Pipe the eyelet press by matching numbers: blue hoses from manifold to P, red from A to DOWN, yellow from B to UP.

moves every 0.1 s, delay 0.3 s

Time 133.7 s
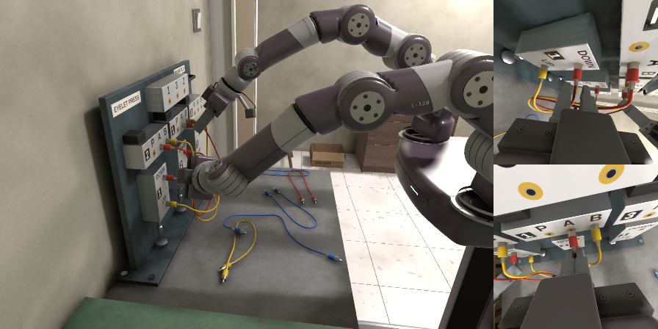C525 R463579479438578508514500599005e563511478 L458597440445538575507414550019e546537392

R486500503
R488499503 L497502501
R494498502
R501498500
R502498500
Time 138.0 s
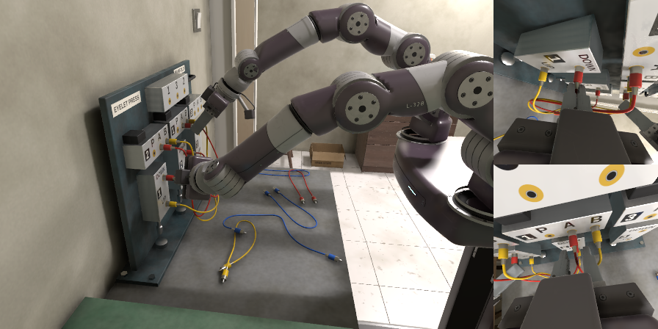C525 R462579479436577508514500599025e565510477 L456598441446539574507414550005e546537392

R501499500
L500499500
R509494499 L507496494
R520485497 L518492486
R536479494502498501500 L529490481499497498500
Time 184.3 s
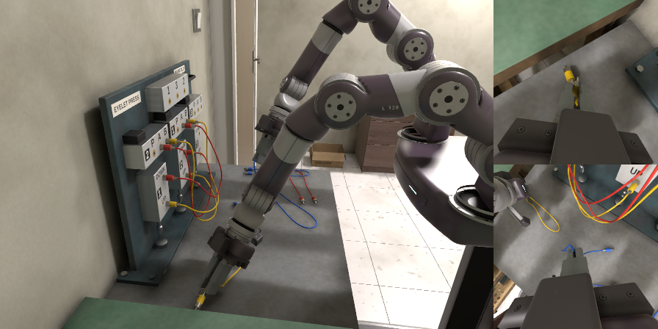C525 R507603469456583466439500579003e573499485 L476643392451577459436500577013e542541406

R523533474502500498500 L513503510
R523533474502500498500 L509502506
R522534475502500498500
R521535476502500498500 L502501500
R521536477
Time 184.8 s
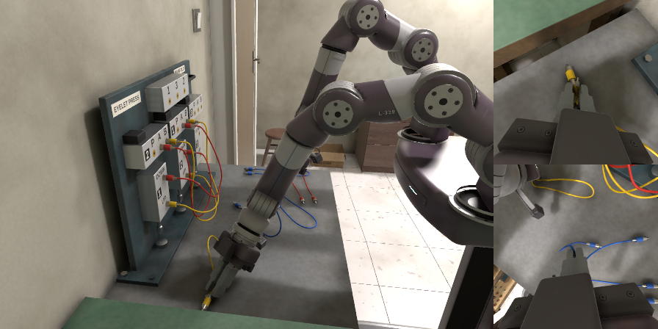C525 R519622455461587470440500580003e568508475 L480647396450576459436500577013e543544409

R520538479
R519536483500500500525 L501501500500500499517
R512522490
R505507497
hold
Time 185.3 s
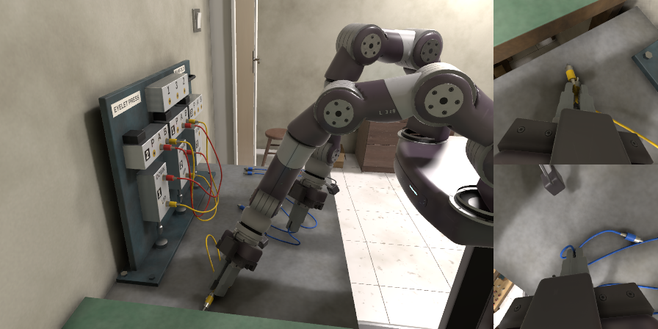C525 R530642442464589473440500580003e566523463 L480647396450576458436500577013e544544409

hold
hold
hold
hold
hold
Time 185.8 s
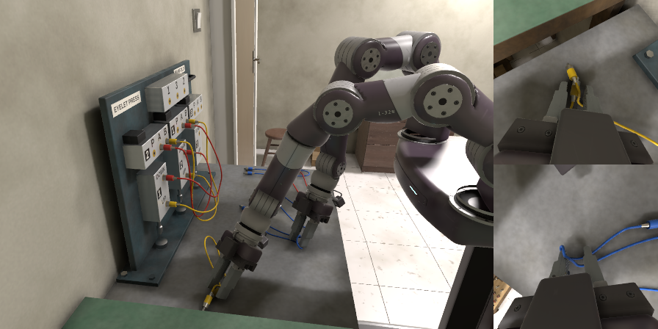C525 R533648440464589473440500580028e565528460 L480648396451577458436501577030e543545409

hold
hold
hold
L502499500
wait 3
R505488503 L500493497502495499500
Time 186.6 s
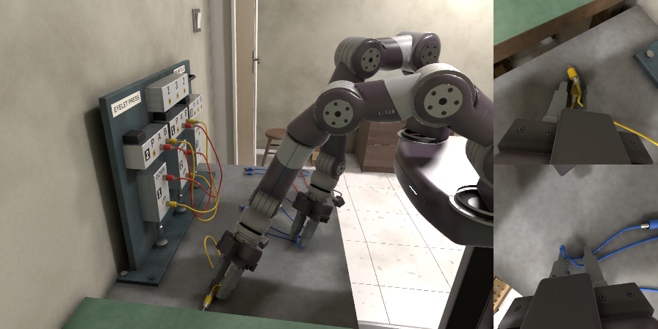C525 R533648440464589473440500580028e565528460 L481648396451577458436501577030e543544409

R510476507 L498488494504490498500
R510471507 L497487492505485497500
R508471506 L497490490505481496500
R502470503498500502500 L495495488507479495500
R496469499496500505500 L494500488507478494500
R492469497495500507500 L495504489506483495500
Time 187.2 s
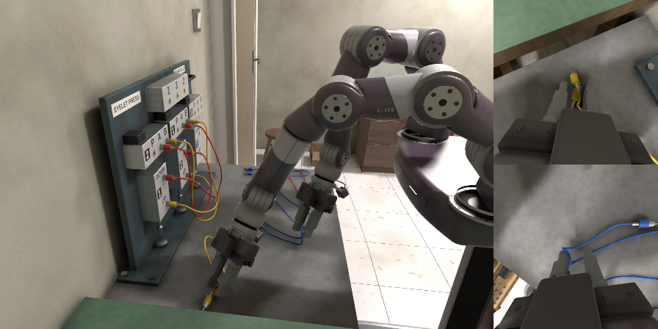C525 R536640442464589473440500580028e569520462 L480644394459580456426499568030e542542408

R490469496494500507500 L496507491504489497500
R489468495494500507500 L497507494
R489470495495500507500 L498506497
R494482498 L499503499500500501500
R498493499
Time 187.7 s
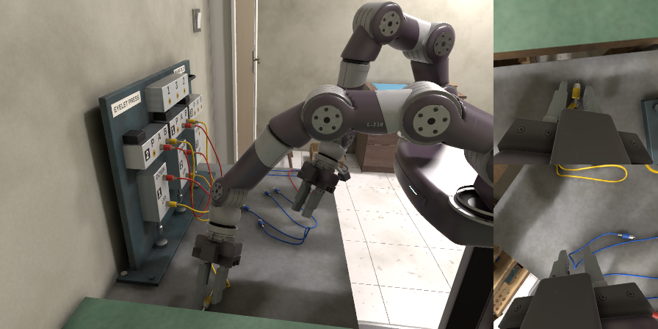C525 R534625442457584468440500580028e576509466 L477645389480587455409501542030e536546404

hold
hold
L502499501505499498500
L502499502510498496470
L501498502508499497500
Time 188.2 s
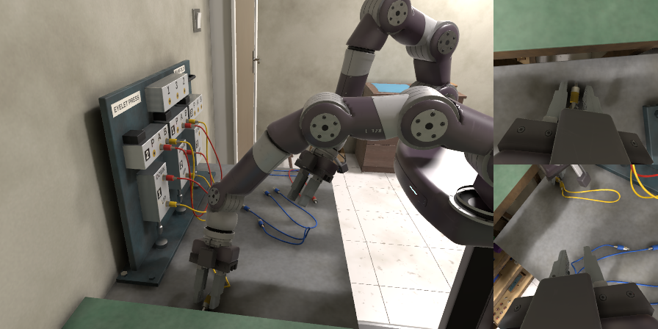C525 R530616440451579463440500580028e580504468 L476647387481587455408500539030e535549403

hold
hold
R501499501
L501499500
hold
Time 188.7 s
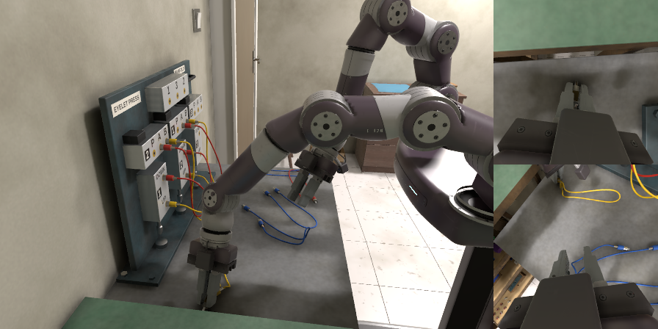C525 R530616440451579463440500580028e580504468 L476647388485592464408500538013e535547400

hold
L501484500
L503469500497502500500
L515464499484509500500
L528468498472517501500
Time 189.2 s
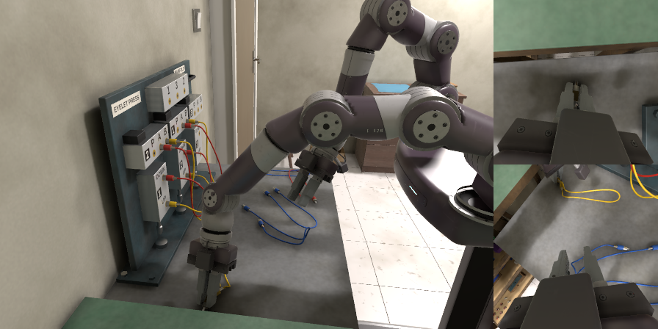C525 R530616440451579463440500580028e580504468 L476647388485592464408500538012e535547400

L532475500469525504500
L530482502472530506500
L528489505480535506500
R499500498 L526493507489537504500
R491503490498499499500 L525496509498536501500
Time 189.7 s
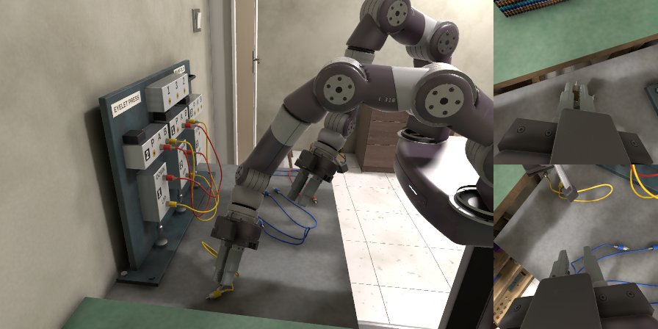C525 R530616440451579463440500580028e579504468 L487631388467573440422515560012e542534409

R481507480497498498500 L525498510503534498500
R470512471496496497500 L526500510508532496500
R463515464496495496500 L527500511511530494500e521482464
R460516462498495497500 L530499511513528491500e521483463
R459516462500497499500e484515488 L532498510513524490500e515483466
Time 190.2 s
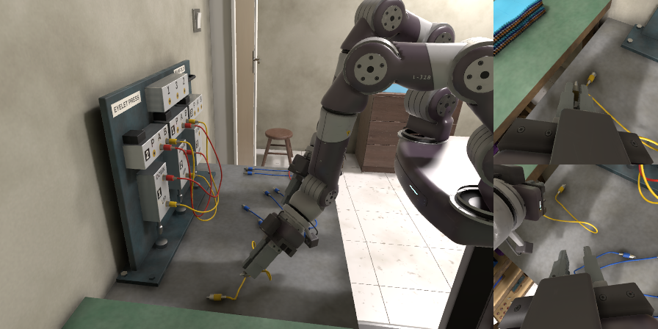C525 R524618434454579460438504578028e576507466 L500629392432565466472519594013e554525408

R457516462501499503500 L532497508509516492500
R456516463502501505500 L529498506505507496500
R456514465502502507500 L517497503502502499500
R459513467501503507500
R470509475
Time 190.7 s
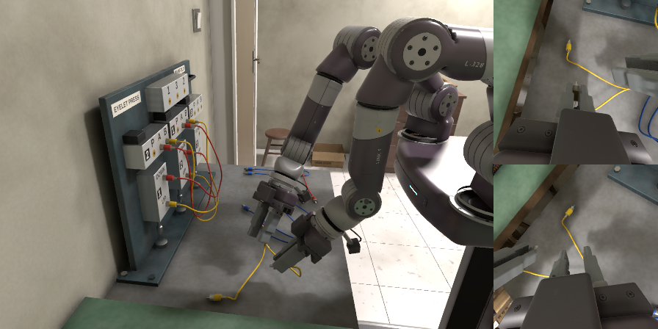C525 R504627416459580456434507575028e562522456 L515628397435576506512502599013e563516392

R482504485
R492500493
hold
L501499501
hold
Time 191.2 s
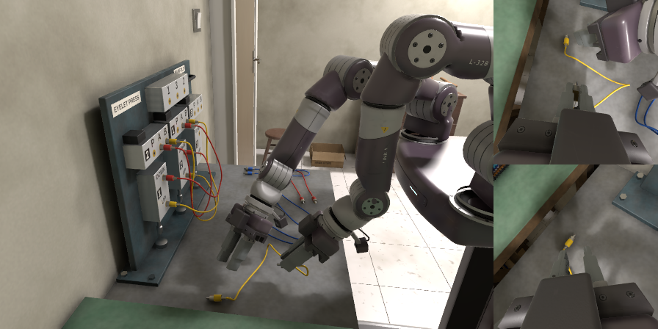C525 R487633401452577459436500577028e556537447 L519628397436577509514500599013e565515391

hold
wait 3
R502498502
hold
R501499501
L501499501
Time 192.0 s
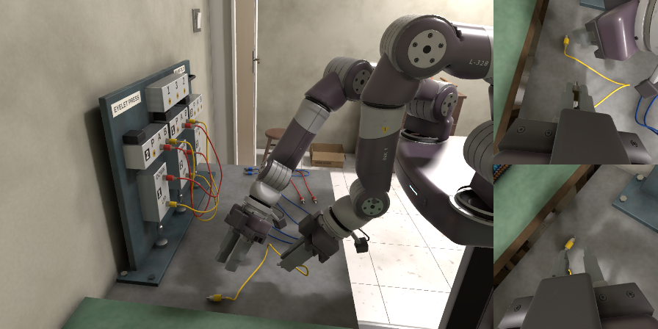C525 R486633401451577459436500577028e556538446 L519628397436577509514500599013e565515391

R499503494500499500520
R495510482500497500500
R491516476500496500500
R490519478500497500500 L500499501
R491520485500498501500
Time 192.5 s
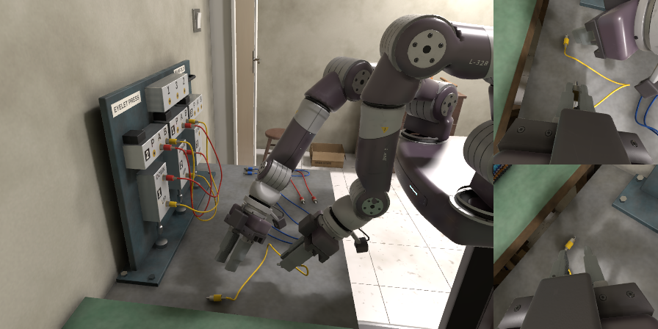C525 R486633400451577459435500576042e556538446 L519628397436576509514500599013e565515391

R492522491
R494521494
R498516497
R500508499
R501504500
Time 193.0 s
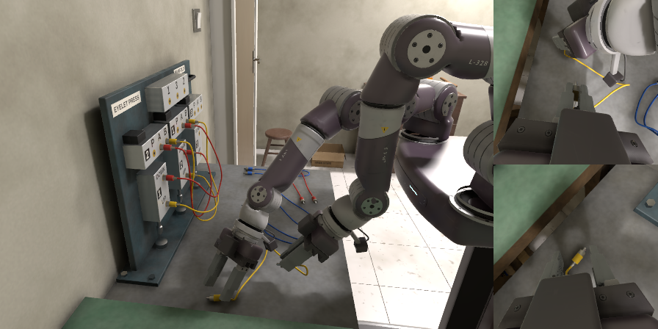C525 R481644390453577457432500573048e554555442 L519628397436577509514500599013e565515392

hold
hold
hold
R504501502
R506499504
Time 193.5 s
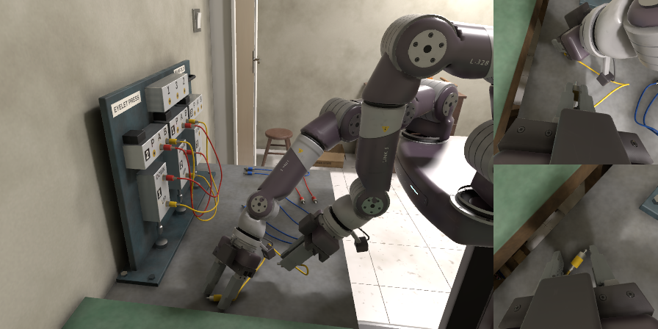C525 R480648389453577457432499573048e554560441 L519628398436576509514500599013e565515392

R506499504
R505500504
R503501503 L502498501
hold
hold
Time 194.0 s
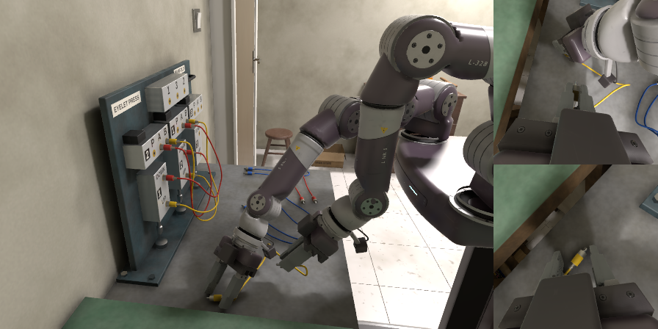C525 R481648390453577456432499573048e554558442 L519628397436577509514500599013e565515391

hold
R502501502500500499460
R502501502500500499460
R503501501500500499460
R503501500500500500486
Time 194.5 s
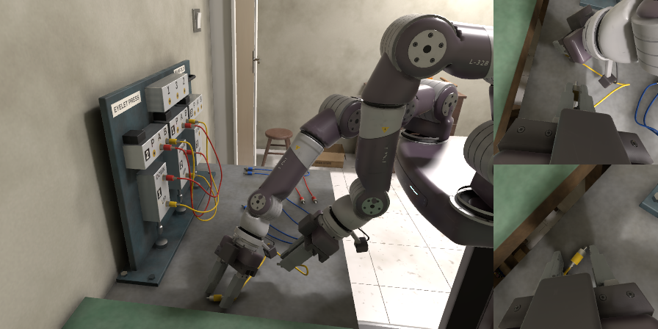C525 R481648390453577456432499573047e554558442 L519628397436576509514500599013e565515391

hold
hold
hold
hold
R502486501
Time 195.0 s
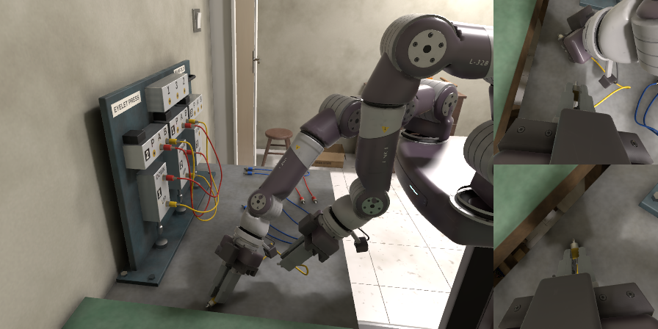C525 R481648390453577457432499573012e554558442 L519628397436576509514500599013e565515391

R502471503499501499500
R505458513497504498500
R510455527495507496500
R513454538493511495500
R516457543492513494500 L500499503501500500500
R517459546490515493500 L494497512505500499500
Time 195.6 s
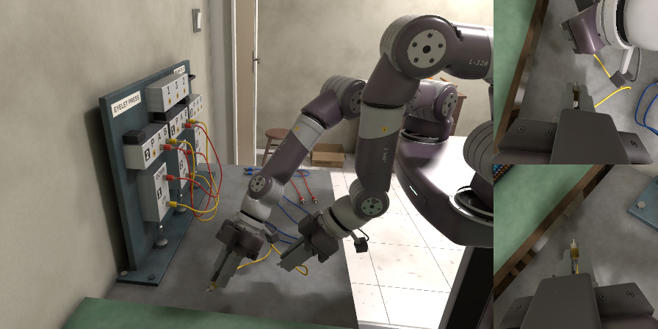C525 R482638392453577456434502575012e555548443 L519628397436577509514500599013e565515391

R517461547489516493500 L487495524512500498500
R516461547488517493500 L480494538522501497500
R515461547487518494500 L476492546530501496500
R515462547486519495500 L475491548535500495500
R514462548486519496500 L477490546537500495500
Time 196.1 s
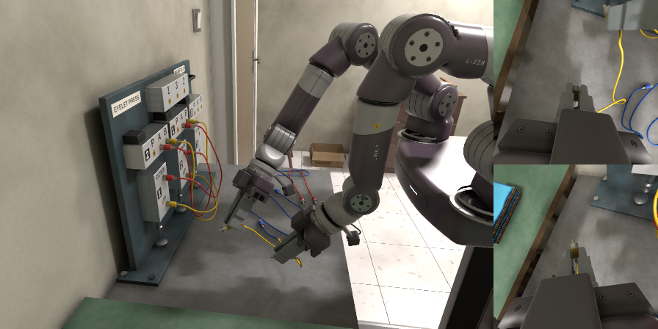C525 R489614417450574456458523587012e560520456 L515627404438576518513488598013e564515392

R513461548486518497500 L478489544538501495500
R511460548486517498500 L478488543538501495500
R509461549487516499500e524474527 L477487544538500495500
R504462549489515499500 L476486545538500495500
R491466546490513500500 L474486545534500496500
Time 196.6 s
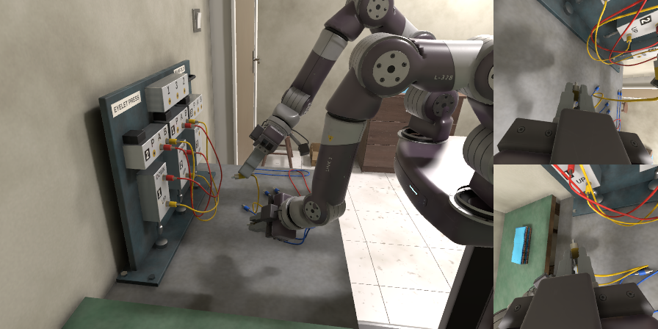C525 R496594442440567456490548587012e571501472 L501622429444555561510431571013e553522391

R478472540492511501500 L474488543529500497500
R471482526495507501500 L478490535518499498500
R473492512 L485493525
R484497504499502501500 L493496513502500500500
L499498504501500501500
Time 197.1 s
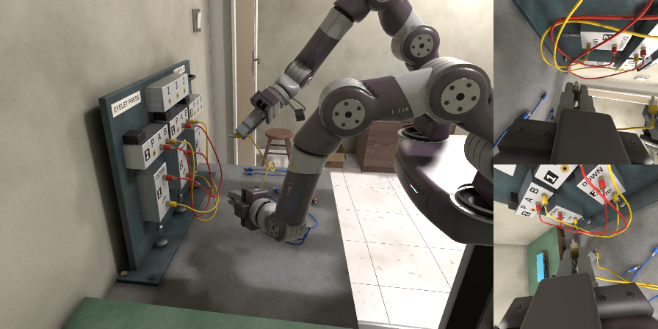C525 R492577465430559459509563577012e580492484 L487616452447516583503402521012e542541398

hold
L501499499
hold
hold
R500499499
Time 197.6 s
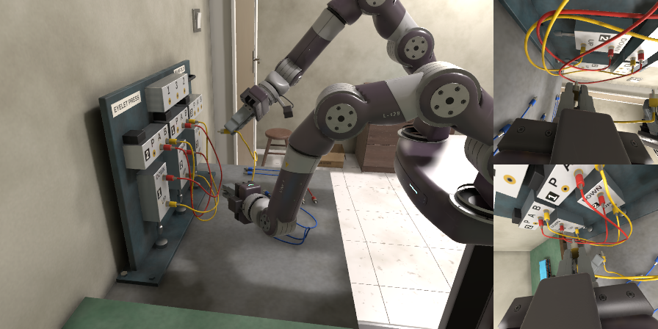C525 R486576467429558460511565576012e577494486 L484615457447513584503402517013e542544402

L501499498
R501499499
hold
hold
hold
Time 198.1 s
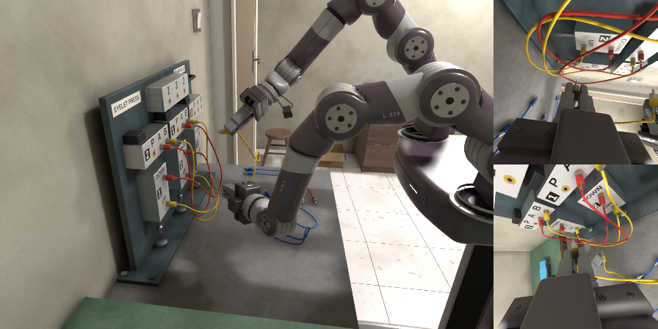C525 R485576467429558460511565576012e577495485 L484615457447513584503402517013e542544402

hold
B500494500
B500482500
L501499502 B500468500
B501457500
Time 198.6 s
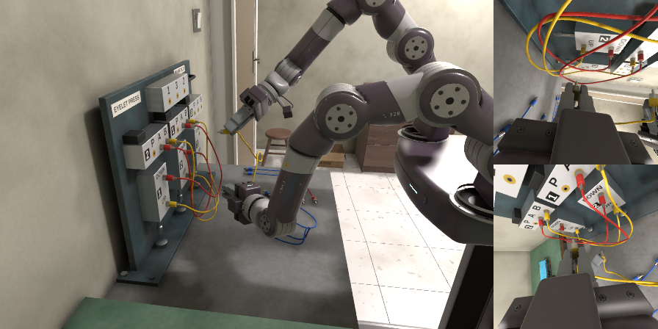C525 R485576467429558460511565576012e577495485 L484615457447513584503402517013e542544402

B501447500
B501440500
B500437501
L501499500 B500437501
B500440500
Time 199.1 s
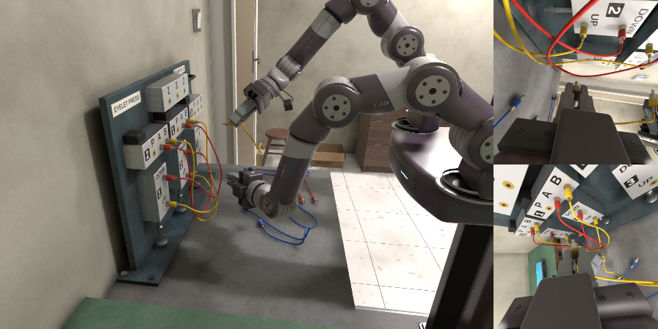C525 R488576488429558460511565576012e579495503 L487615478447513584503402517013e544544420

B501446500
B501456500
B500467500
B500480500
R502498496501500500500
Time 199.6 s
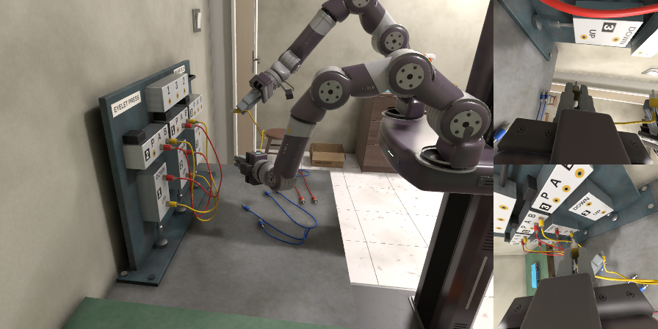C525 R492576519429558460510565575012e583495535 L491615509447513583503402518013e548544451

R501499497
hold
hold
hold
hold
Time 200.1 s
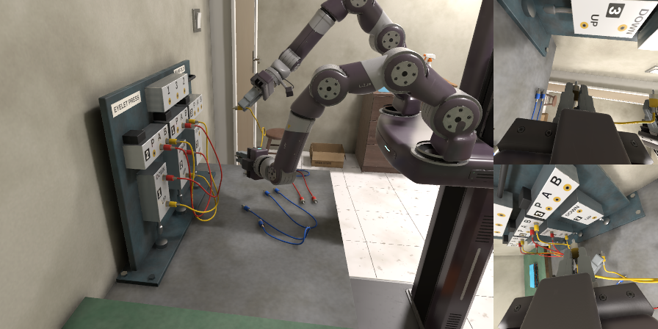C525 R493576525430559460511564576012e584494544 L492615515447513584503402517013e549544461

hold
hold
hold
hold
R489499503 L489499503
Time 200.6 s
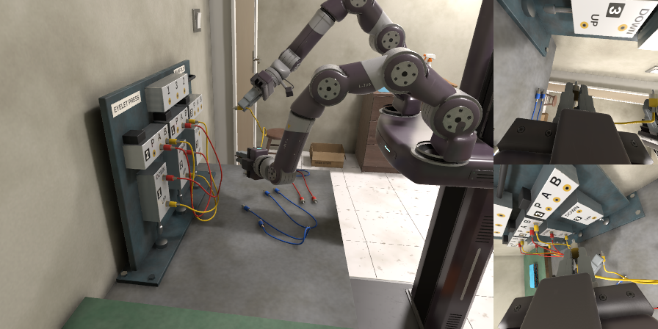C525 R493576526429559460511564576012e584495545 L492615516447513584503402517013e549544461

R475499506 L475499505500501500500
R462500507 L461499506
R455500507 L455499506500499500500
R461499506 L461499505
R473497505 L473498504
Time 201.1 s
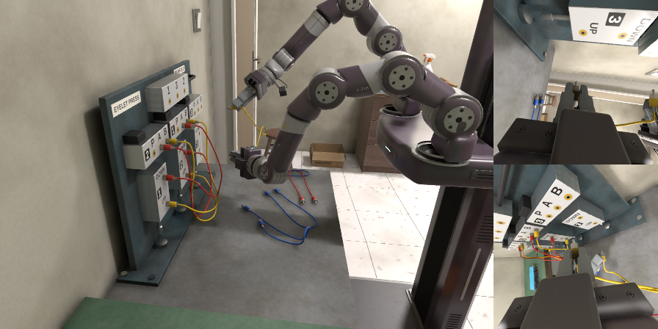C525 R486576527430559460511564576012e581497545 L484615517448513584503402517013e548547461

R487496502 L487497501
L497497500
hold
hold
R501500500
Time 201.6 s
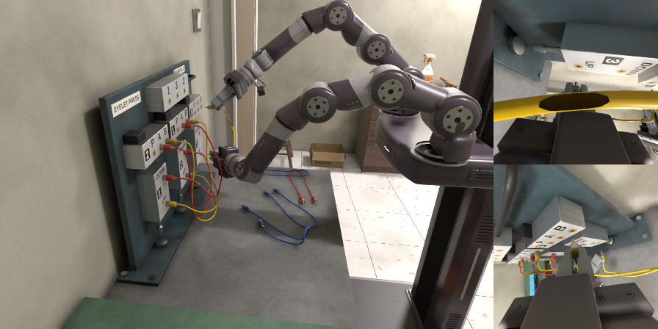C525 R470576529430559460511564576012e571507547 L469615519447513584503401517013e544555461

hold
L501499500
L501499501
hold
hold
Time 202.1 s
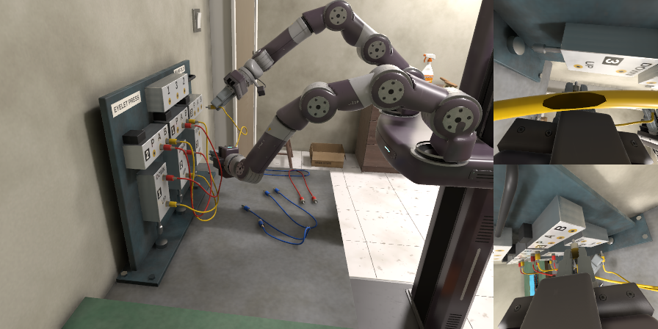C525 R470576529429558460511564576012e571507547 L469615519447513584503402517013e544555461

hold
R494499501 L495499499500499500500
R487498503 L488499499500497501500
R486499503 L488499500
R490499502 L491499501
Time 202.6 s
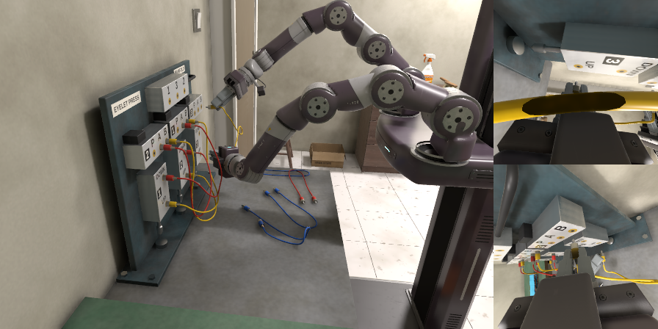C525 R470576529429558460511564576012e571507547 L469615520447513583502402517013e544555461

R493498502 L493498501
R491498502 L493499501
R488498503 L492500501
R486498503 L491501500
R486499503 L491501500
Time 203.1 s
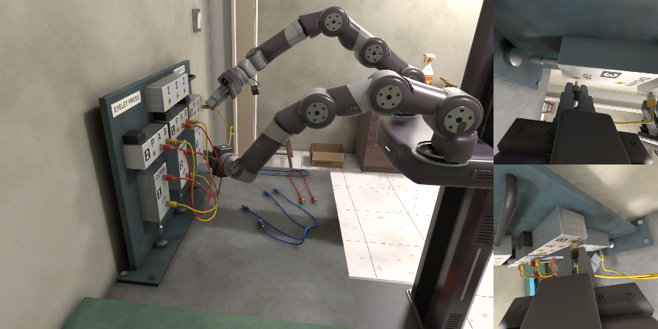C525 R466576530431559459510564576012e567511547 L463615520445513582503402517013e544559462

R485498503 L491499501
L491499501
R487498503500503502500
hold
hold
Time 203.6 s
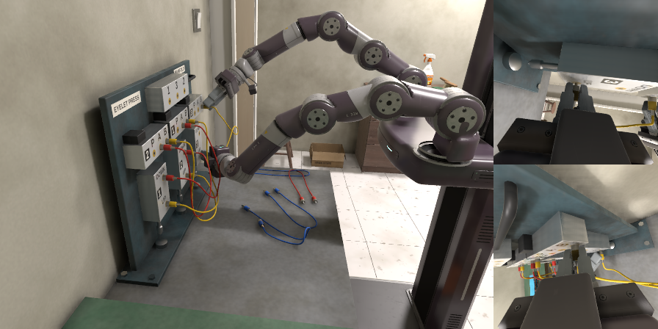C525 R464576530431560458510564576012e565515548 L461615520446513583503402517012e543563461

R494497503 L496499500
R500497502 L500498499
R501496502
R500496502501502501510 L500499500500499500510
R500496502501501501507 L500499500500499500507
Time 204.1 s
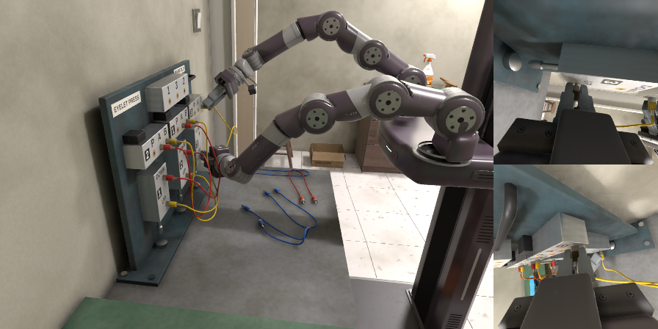C525 R463576530431559459510565576012e565515548 L461615520445513583503402517012e543563461

R500497501500501501500 L501499501
R502499500
R504499498 L505498500
R514503493 L518499504500501500500
R523507489 L529500508500503499500
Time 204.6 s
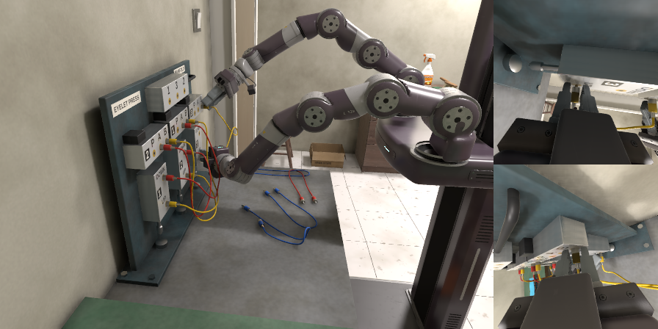C525 R463576531430559460511564576019e566513548 L461615520445513582503402517019e543561461

R519506492 L523499506
R508502496 L510499502
hold
hold
R502499500
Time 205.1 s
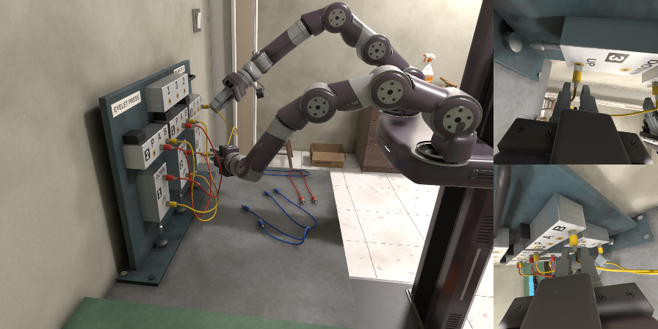C525 R469578528429559461511564576019e570508546 L469615522446513583502402517019e545556463

R503498500500500500481
hold
hold
hold
R500499500
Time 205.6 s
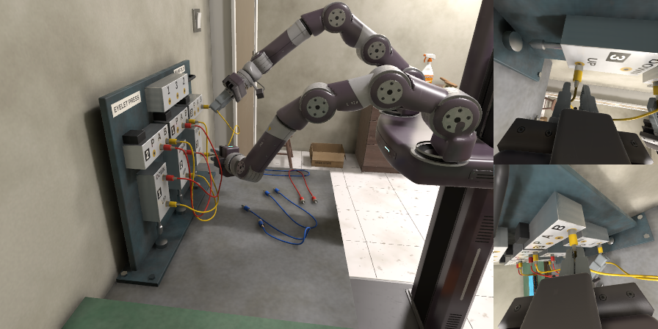C525 R469578528429559460511564576005e570508546 L469616522447513584502402517019e545556463

R496499500
R491500501
R486499502
R483499503
R482501502 L497502500500500500500
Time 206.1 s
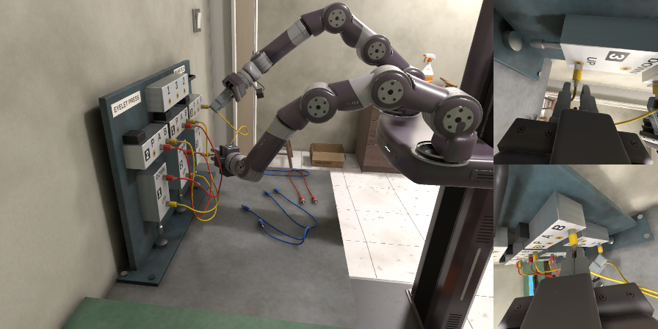C525 R469578528430559460511564576005e569509546 L470615522447513584502402517019e545556463

R482502501
R485501502
R497502500500500499500
hold
hold
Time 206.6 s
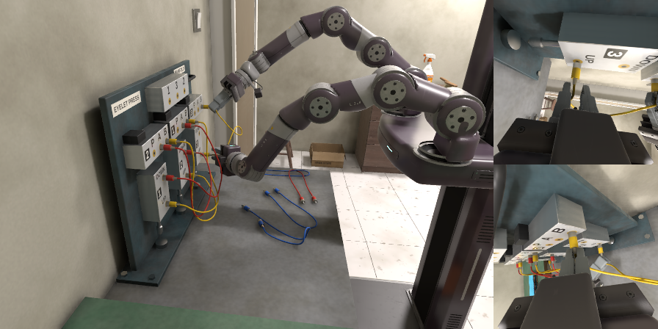C525 R468578528431560459511564576006e567511546 L470615522447513584503402517019e545557463

hold
hold
R496502500500501501520
hold
hold
